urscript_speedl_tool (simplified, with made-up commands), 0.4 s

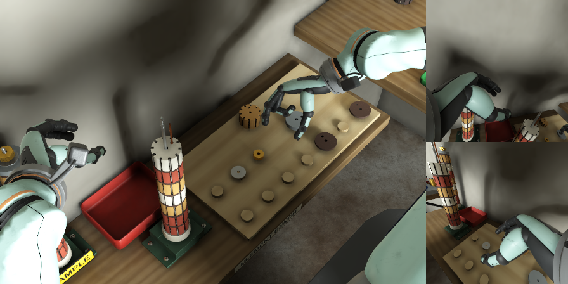R 113 802 661, -33 77 -55, -85 1 52, 34, tips 13 7 105, 13 71 105, 5 37 62. L -174 568 447, 51 57 64, 78 1 -63, 40, tips 13 -13 104, 18 -65 105, 4 -66 105. Base. Camera 949, -1 79 62, 100 2 0

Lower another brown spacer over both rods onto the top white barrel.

right: speedl(in_tool([-0.216, -0.062, -0.025, 0.40, 0.01, -0.49]), a=5)
right: rq_move(148)
right: set_thumb([0.000, 0.000, 0.000])
right: set_index([0.000, 0.000, 0.000])
right: set_middle([0.000, 0.000, 0.000])
left: speedl(in_tool([0.000, 0.000, 0.000, 0.00, 0.00, 0.00]), a=5)
left: rq_move(128)
left: set_thumb([0.000, 0.000, 0.000])
left: set_index([0.000, 0.000, 0.000])
left: set_middle([0.000, 0.000, 0.000])
set_base([0.000, 0.000, 0.000])
